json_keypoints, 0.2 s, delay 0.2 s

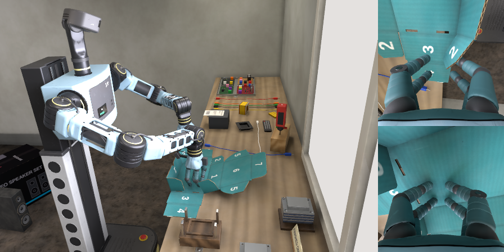R 485 -42 15, -1 -1 -100, 25 97 -1, 21, tips 18 -22 129, 19 15 128, -19 15 128, -19 -15 128. L 423 166 57, 10 0 -100, -100 -1 -10, 40, tips 18 29 131, 19 -27 131, -19 -27 131, -19 27 132. Base. Camera 686 -1113 776, -18 89 -42, 98 17 -6
{"right": {"points": [485.6, -41.3, 135.2, 479.9, -61.9, 15.4, 489.9, -22.5, 15.1], "thumb": [18.5, -22.0, 128.9], "index": [18.6, 14.8, 128.2], "middle": [-18.6, 14.7, 128.1], "ring": [-18.6, -14.6, 128.4]}, "left": {"points": [411.6, 165.8, 176.1, 393.3, 165.8, 53.8, 452.7, 166.1, 59.5], "thumb": [18.5, 28.5, 131.1], "index": [18.6, -27.3, 131.1], "middle": [-18.6, -27.0, 131.0], "ring": [-18.6, 26.8, 131.6]}, "base": [0.0, 0.0, 0.000]}

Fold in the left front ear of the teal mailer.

{"right": {"points": [484.6, -41.9, 129.1, 478.0, -66.8, 9.0, 491.2, -16.5, 9.1], "thumb": [18.5, -23.7, 130.7], "index": [18.6, 23.2, 130.5], "middle": [-18.6, 23.9, 130.5], "ring": [-18.6, -23.9, 130.9]}, "left": {"points": [429.4, 107.7, 186.5, 407.6, 107.4, 65.0, 465.0, 107.7, 68.3], "thumb": [18.5, 27.2, 130.9], "index": [18.6, -27.0, 131.1], "middle": [-18.6, -27.6, 130.7], "ring": [-18.6, 26.7, 131.7]}, "base": [-0.1, 0.0, 0.000]}
